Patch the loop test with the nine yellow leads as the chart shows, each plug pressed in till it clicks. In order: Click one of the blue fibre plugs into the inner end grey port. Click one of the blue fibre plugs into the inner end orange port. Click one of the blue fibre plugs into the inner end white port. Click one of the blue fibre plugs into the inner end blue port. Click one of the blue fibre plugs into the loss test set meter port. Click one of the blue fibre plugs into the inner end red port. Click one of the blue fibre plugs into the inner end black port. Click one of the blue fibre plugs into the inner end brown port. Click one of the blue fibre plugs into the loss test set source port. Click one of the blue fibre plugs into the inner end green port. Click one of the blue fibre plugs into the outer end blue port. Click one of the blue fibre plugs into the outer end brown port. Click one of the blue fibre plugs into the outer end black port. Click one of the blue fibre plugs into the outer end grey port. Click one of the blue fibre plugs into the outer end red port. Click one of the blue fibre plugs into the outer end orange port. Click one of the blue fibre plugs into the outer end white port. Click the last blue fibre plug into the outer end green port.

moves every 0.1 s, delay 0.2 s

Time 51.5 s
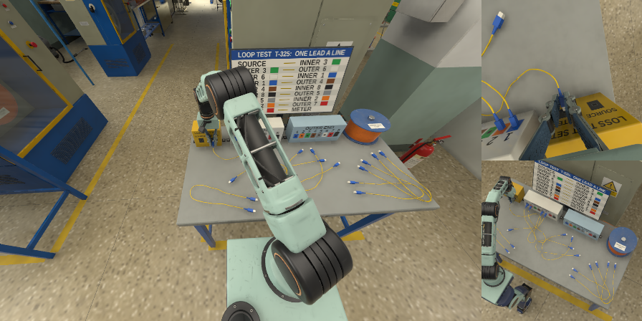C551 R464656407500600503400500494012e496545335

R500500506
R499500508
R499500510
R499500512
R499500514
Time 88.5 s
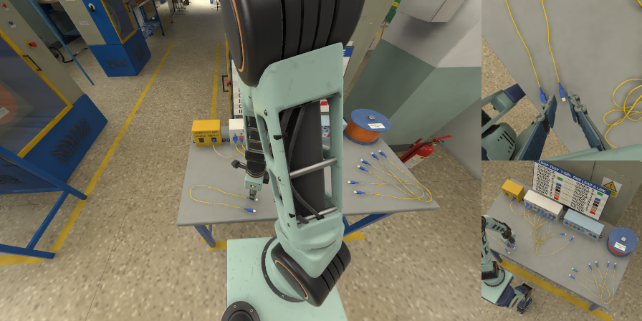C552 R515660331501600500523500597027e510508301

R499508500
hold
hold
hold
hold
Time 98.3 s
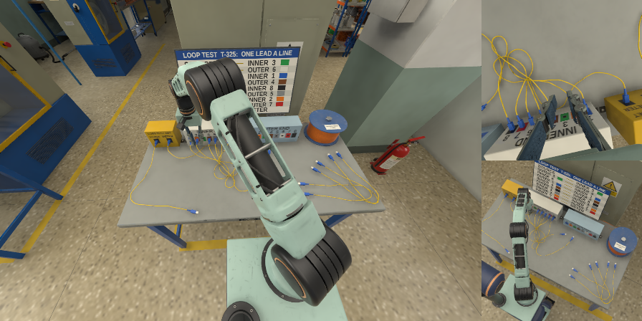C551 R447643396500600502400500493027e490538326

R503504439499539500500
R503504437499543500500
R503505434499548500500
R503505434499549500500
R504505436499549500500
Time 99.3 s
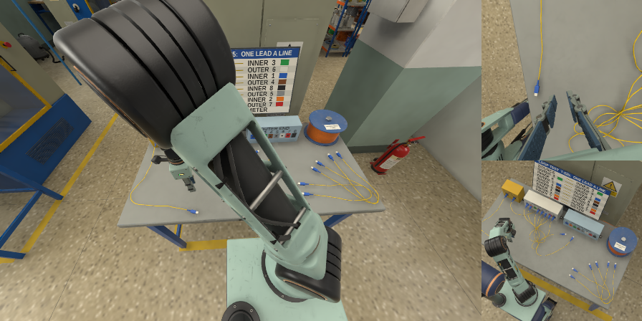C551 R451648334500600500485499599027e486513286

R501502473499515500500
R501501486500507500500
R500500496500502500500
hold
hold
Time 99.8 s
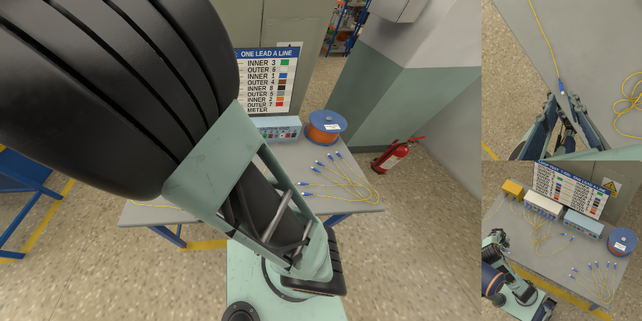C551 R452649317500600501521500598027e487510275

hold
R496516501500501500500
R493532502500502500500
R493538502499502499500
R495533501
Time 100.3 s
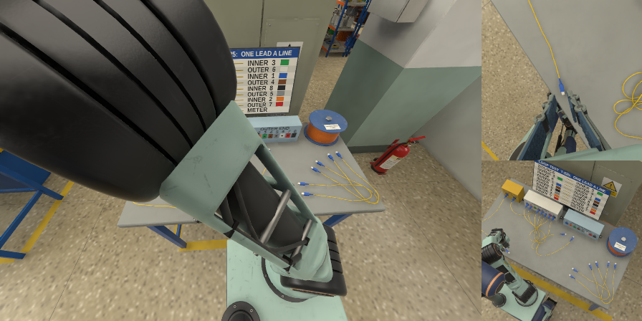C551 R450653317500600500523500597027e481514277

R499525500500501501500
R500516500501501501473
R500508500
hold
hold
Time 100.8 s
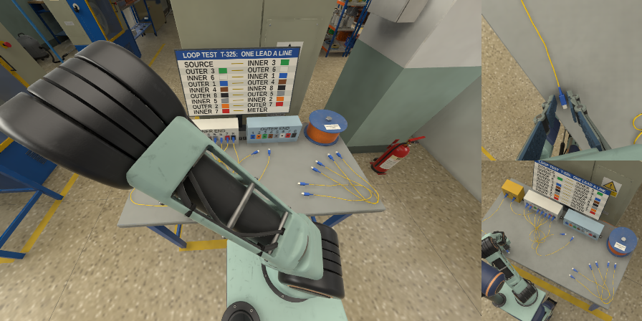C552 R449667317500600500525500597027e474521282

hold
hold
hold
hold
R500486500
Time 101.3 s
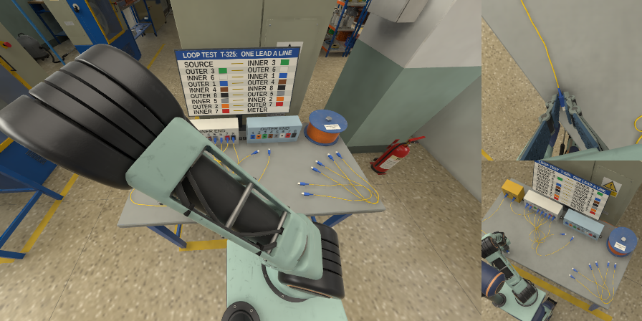C551 R449668317500600500525500597012e474522282

R499470503500498500500
R500460513500488500500
R500460527500477499500
R501473543500469499500
R501487556500464499500
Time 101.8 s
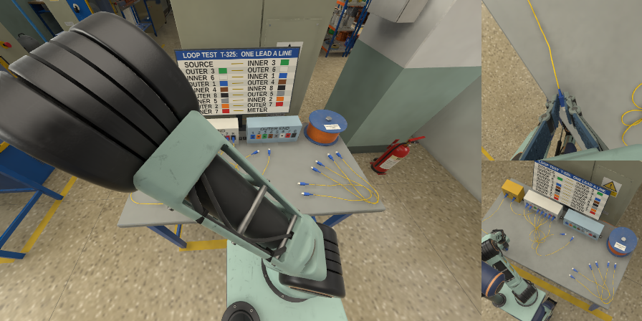C551 R449657320500600501517500599012e480516279

R501497562499461499500
R501500561500460500500
R502500561501458500500
R502500560501458500500
R501501560501459500500
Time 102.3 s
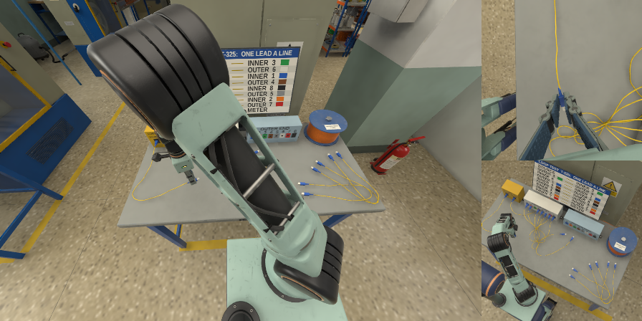C552 R449649348501600500452501588012e484518296

R501501562501459501500
R501501561501461501500
R501500559501465501500
R501501555501470501500
R502503550501476500500
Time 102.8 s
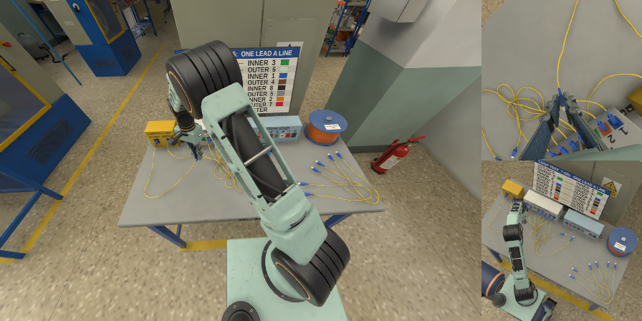C552 R450649381501600501404501529012e488531319

R501511537501486500500
R499517525
R499515517
R499508512
R499503506
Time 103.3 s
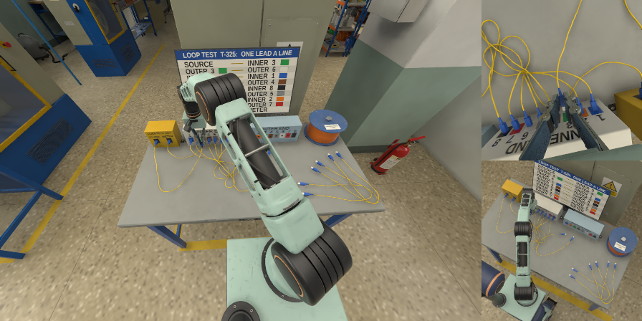C551 R450653404501600501400501494012e490549334

hold
hold
hold
hold
hold
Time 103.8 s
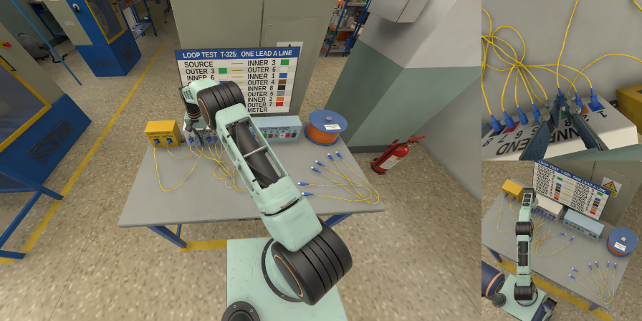C551 R450655408500600502400500494012e490553336

R499500502500499500500
R498499504
R498500505500499500500
R499500505
R500500505
R500500506
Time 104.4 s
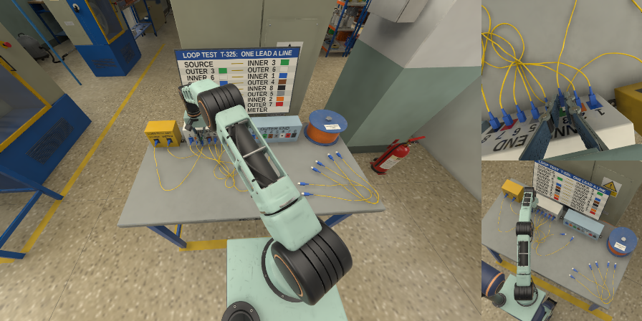C551 R449655409500600502400500492012e490555337

R499500506501500501500
R499500507
R499500507
R499500508
R499500510
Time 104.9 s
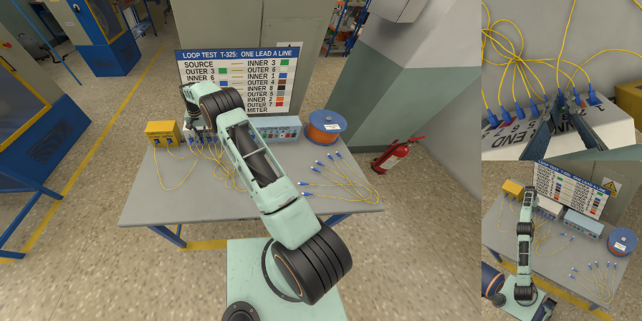C551 R449655411500600501400500493012e490558338

R498500511
R499500508
R499500503
R499500500
R499500499
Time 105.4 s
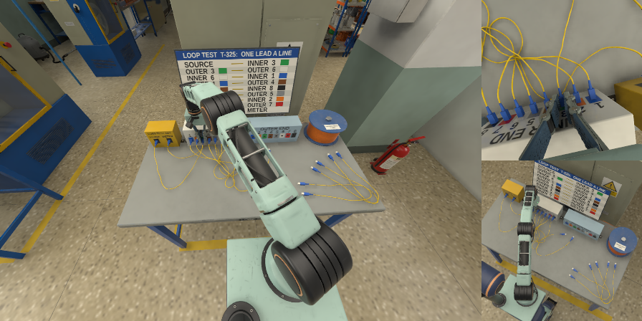C551 R449655413500600501400500493012e490560339

hold
R499500499
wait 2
R499500499499500500510
R499500499499500500509
hold
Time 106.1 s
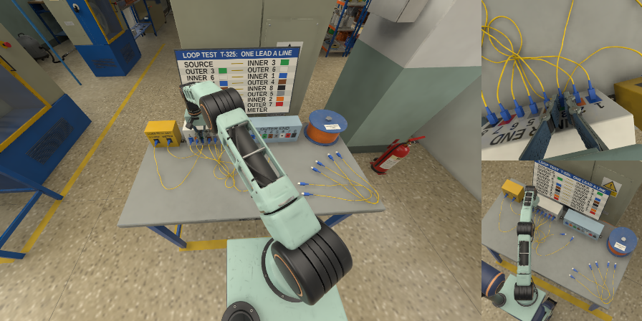C552 R449655412500600502400500493012e490558338

hold
R501500500
hold
hold
hold
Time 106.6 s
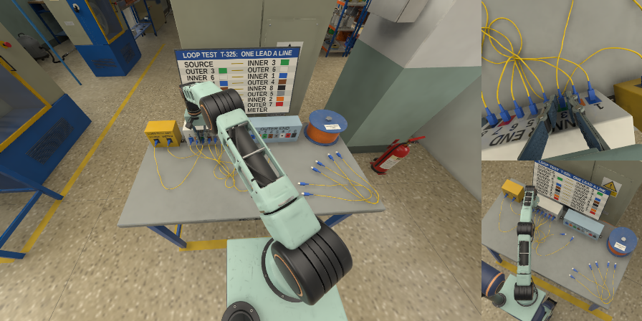C551 R449655412500600502400500493021e490559338

R506489490500500500506
R515479480500502500500
R535481483500511500500
R555493492499520500500
R566500498499527500500
R567500498499530500500
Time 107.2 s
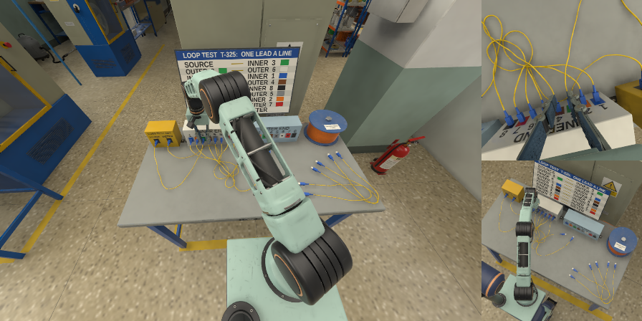C551 R456649407500600502400500499027e494545334

R564499497499531500500
R567500498499533500500
R567500498499532500500
R564500498499530500500
R557500499499525499500
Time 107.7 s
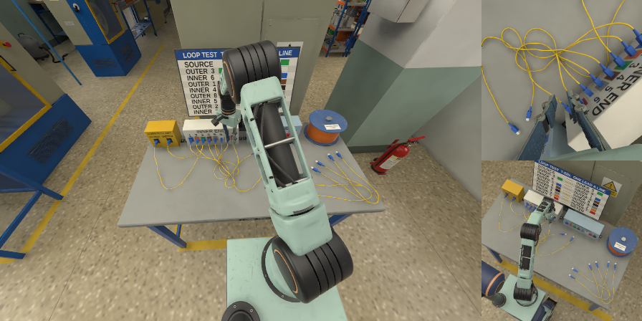C551 R492649405500600501415499553027e507532331

R547500499499519499500
R536500499499514500500
R528500499500510500500
R515500500500505499500
R504500500
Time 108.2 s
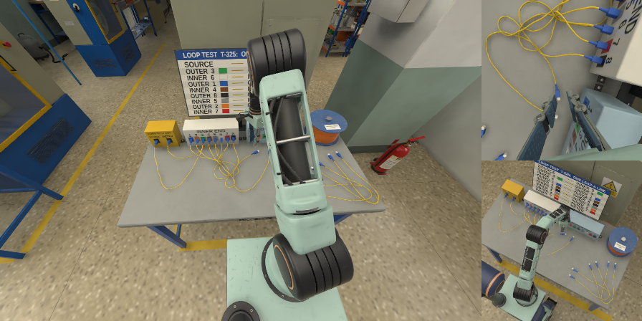C551 R520649404499600500445500583027e517529332

hold
R500500500500500500500
hold
hold
hold
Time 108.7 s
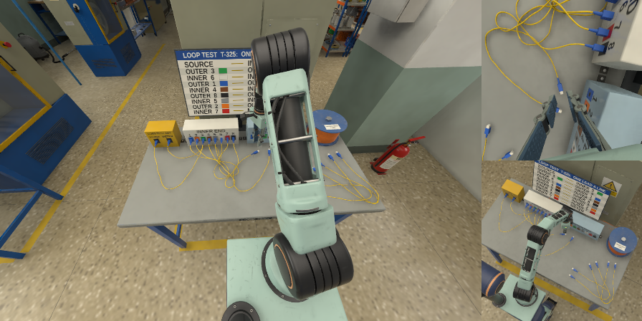C551 R524649404500600500449500586027e518529332

R497515497500501500500
R494531494
R494538494500501500500
R497533496500501500500
R499525497
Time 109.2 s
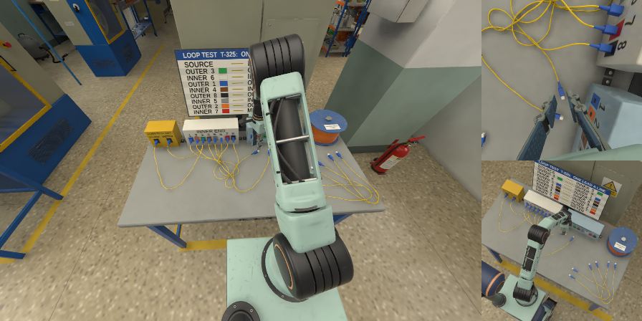C552 R522658402500600500449500586027e517532334

R500516499500500500473
R500508500
hold
hold
hold
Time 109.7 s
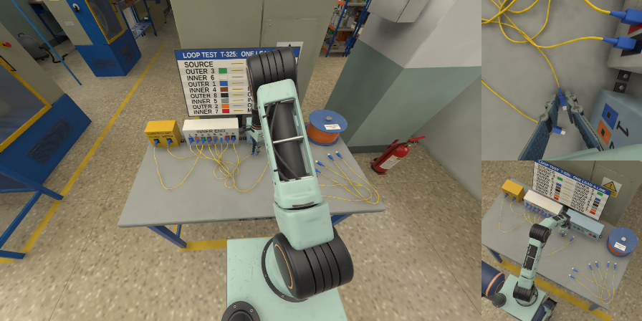C551 R522668402500600500450500587013e516538338

hold
hold
hold
R500485500
R500471501500495500500
R499470501500478500500e503484489
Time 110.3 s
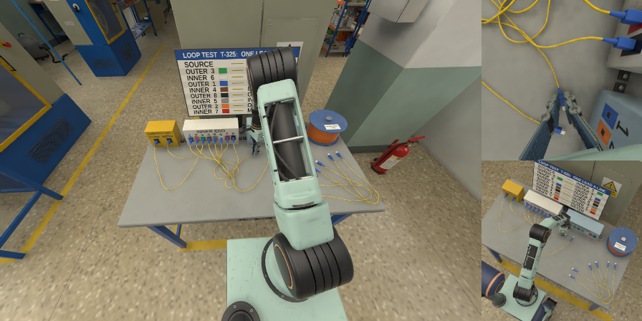C551 R522667402500600500450500587012e517538338

R499478501500461499500
R500481502501453499500
R500483504501453499500
R499485508501452500500
R497490513500455500500
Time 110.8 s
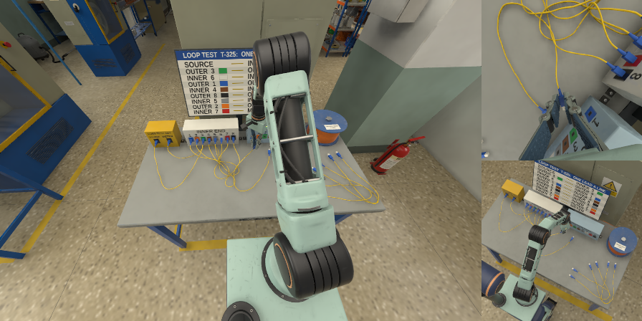C552 R522654402501600501415500553012e520530333

R497503517500471500500
R497515519500490500500
R497516517
R498509513501500500500
R499503506
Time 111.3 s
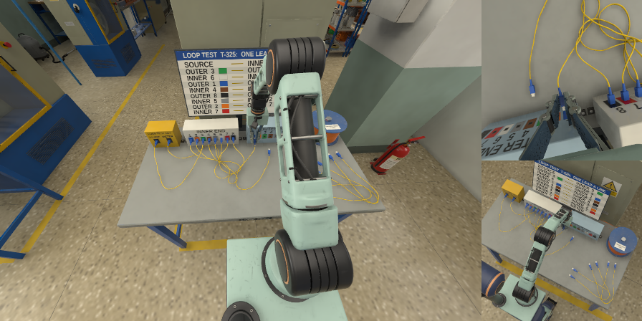C551 R521653409500600501400500494012e526533337

R500500502
hold
R500500500
hold
hold
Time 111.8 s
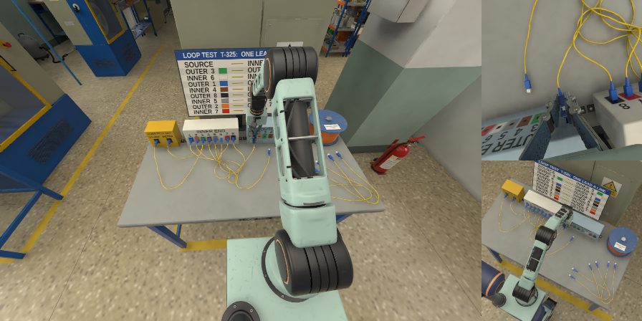C551 R520655413500600502400500493012e525536339

hold
R500501501
R499502503
R499502504
R499501505
R499500505
R499501507
R499501510
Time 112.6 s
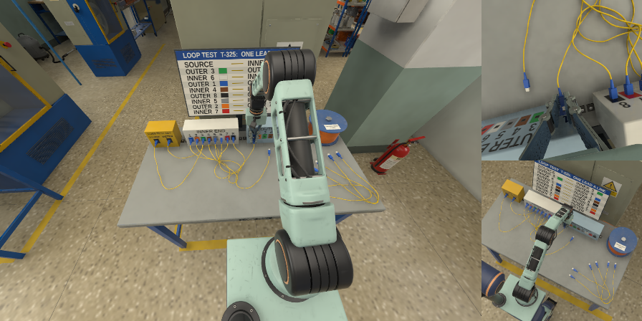C551 R520656414500600502400500494012e525538340

R499501512
R499501514
R499501517
hold
R500502502500500500500
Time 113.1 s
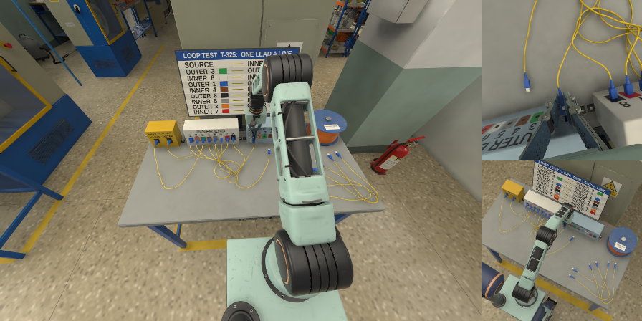C551 R520656415500600499400500493012e525540343

hold
hold
hold
hold
hold
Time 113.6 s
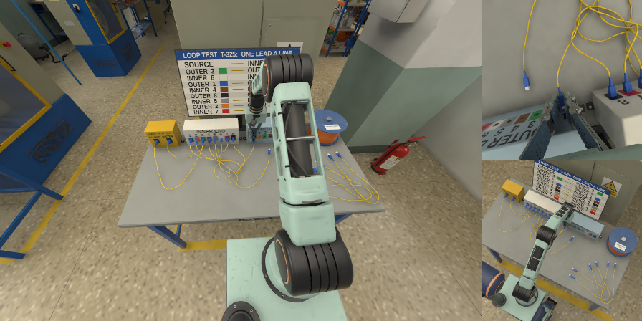C551 R520655415500600499400500493012e525540342

R501503498
R501503498499500500510
R501503498499500500507
hold
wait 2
R500501499
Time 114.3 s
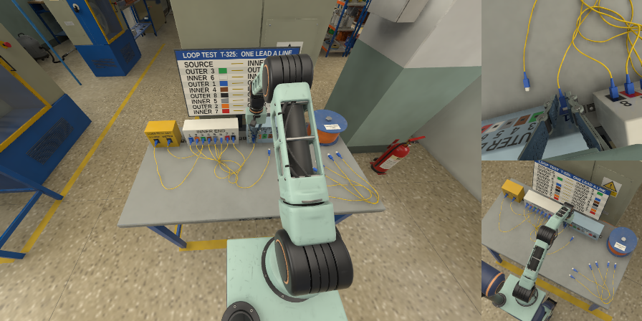C551 R520656415500600498400500493019e525540342

R500502499501500500481
hold
hold
R501500500
hold
hold
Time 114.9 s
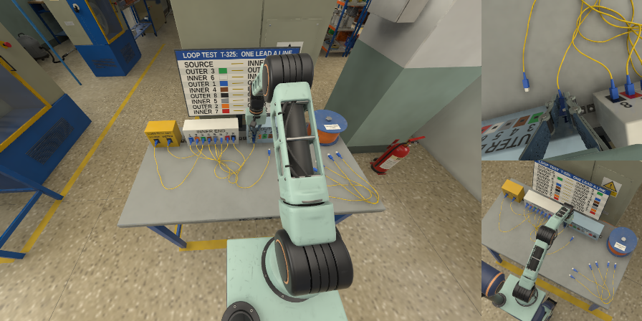C551 R520657415500600499400500493012e525540341

R501499501
R501497502501501500500
R501496504
R501496507
R501496509
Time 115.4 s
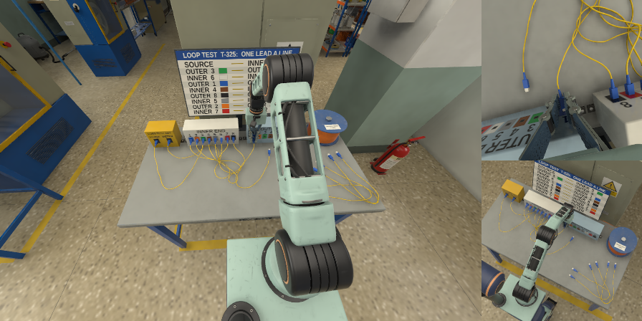C552 R520657414500600499400500494012e525540341

R501496511
R501496512
R501496514
R501496512
R501497508
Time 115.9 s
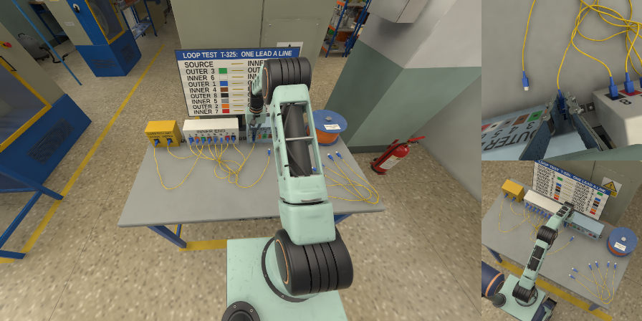C551 R520656416500600497400500494012e525543343

R501497506
R501497504
R501497502
hold
R501496502
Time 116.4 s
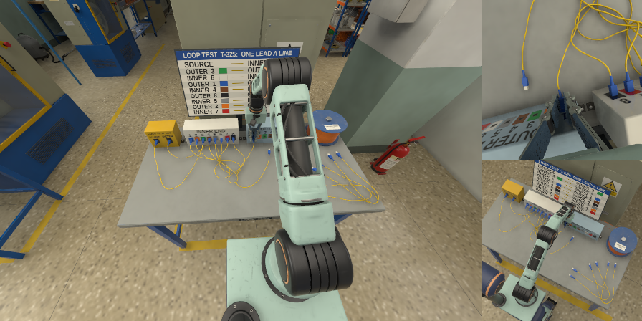C551 R520657416500600498400500494012e525542342

hold
hold
R500500500500500500500
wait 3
R500500500500500500510
R500500500500500500509
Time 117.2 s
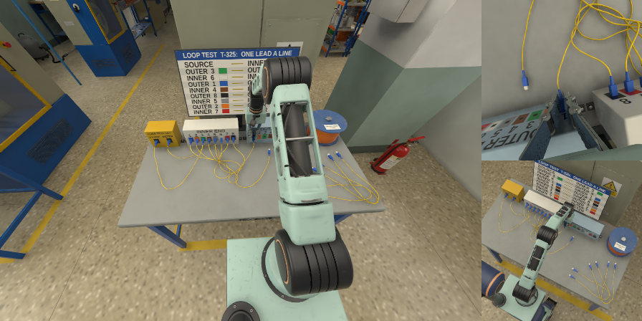C551 R520657416500600499400500494012e525542342

hold
hold
hold
hold
R503489491501500500500
R509479482501501500506
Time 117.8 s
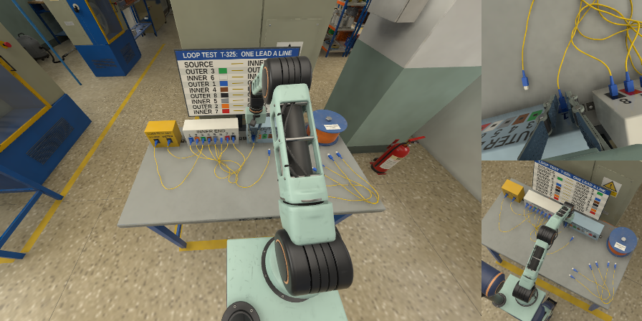C551 R520657416500600499400500494021e525542342

R524479480501504500500
R538489483500507500500
R542497488500509500500
R537499491500508500500
R528500493500506500500
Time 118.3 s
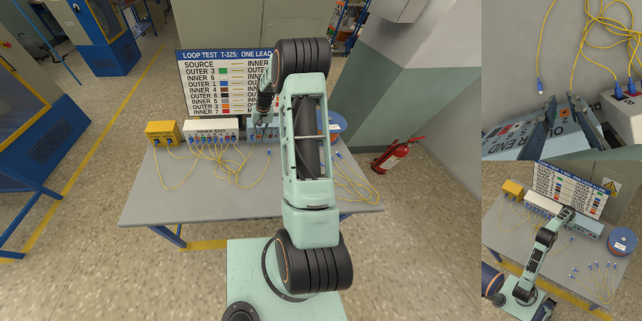C551 R529650409500600500400500499027e530531336

R520500495500504500500
R511500497
R504500499
hold
R500500500
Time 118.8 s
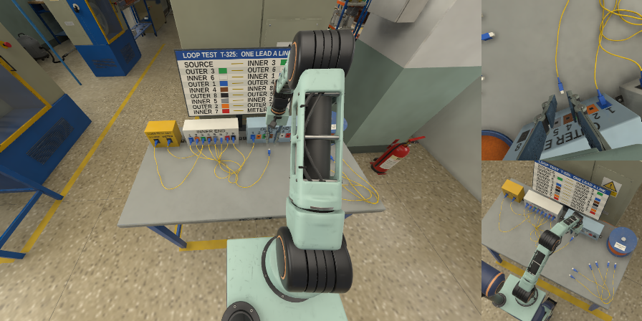C551 R543649405500600501400500509027e535529334

R500500499500501500500
hold
R500500500
hold
R500503500
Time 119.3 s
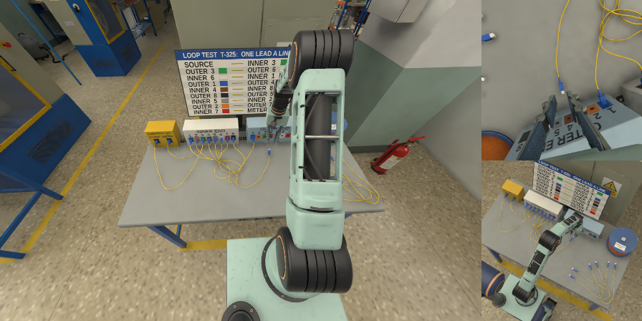C551 R543649405500600501401500510027e536529334

R499515496
R499529491
R499534492500501500500
R500533494
R500526498
R500517499500500500473
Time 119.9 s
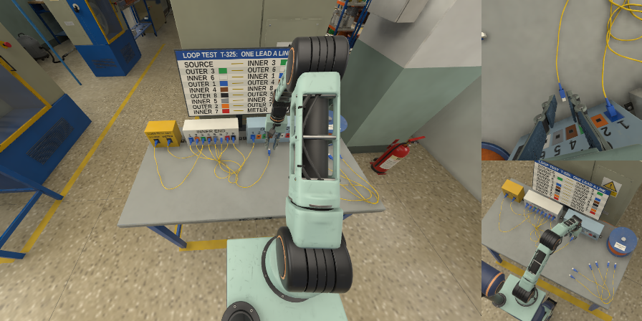C551 R543659402500600501401500511027e536532336

R500508500
hold
hold
hold
hold
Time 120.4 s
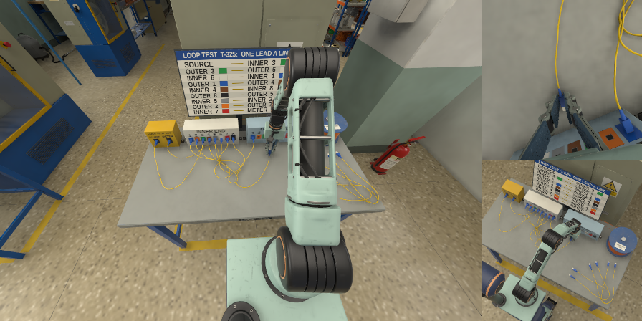C551 R543668402500600500401500511013e536536340

hold
hold
R500484500
R501467502500498500500
R504457508501491499500
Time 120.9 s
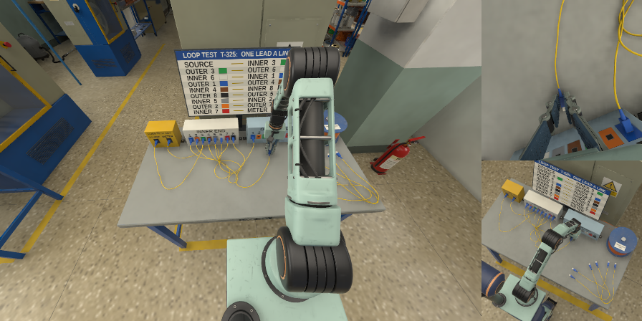C552 R543667401500600500401500511012e536535338

R507461515501484499500
R507485520501488500500
R506508522500495500500
R502516519500499500500
R500511514
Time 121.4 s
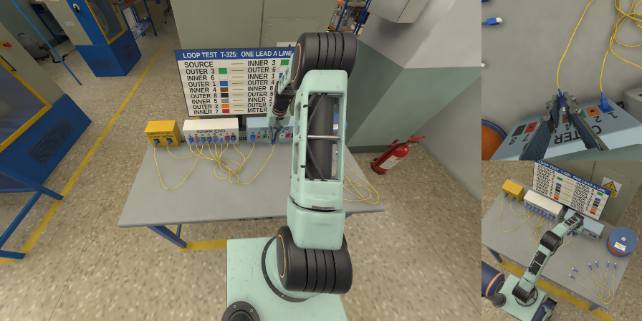C551 R545651408500600502400500495012e538531335

R500504507
hold
hold
hold
hold
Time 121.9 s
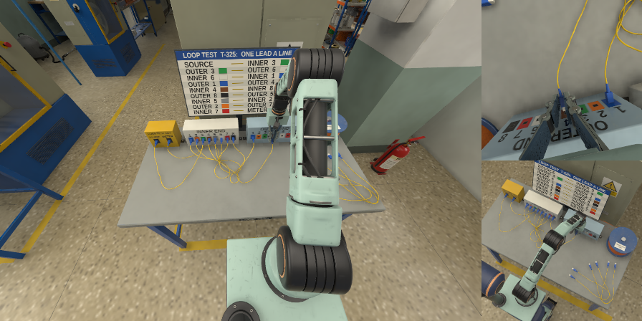C551 R546656413500600502400500494012e538537340

R499500501
R499499503
R499499505
R499499506
R499500505
R500500506
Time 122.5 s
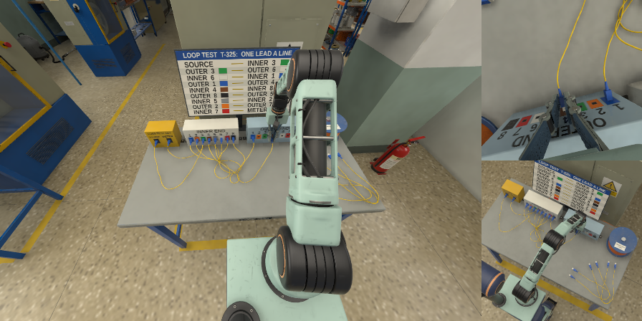C551 R545655415500600502400500494012e538538340

R500499507
R500499508
R500500509
R500500511
hold
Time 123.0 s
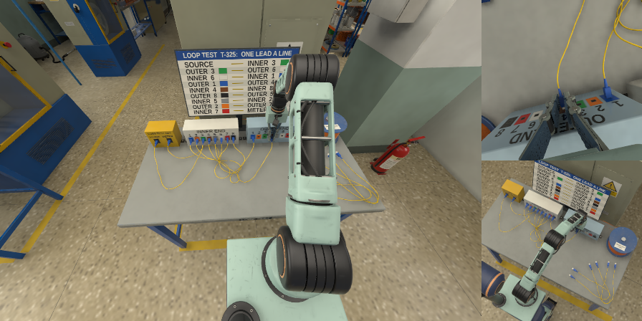C551 R545655417500600501400500494012e538541343

R500500507
R500500501
R500500500
R500499499
hold
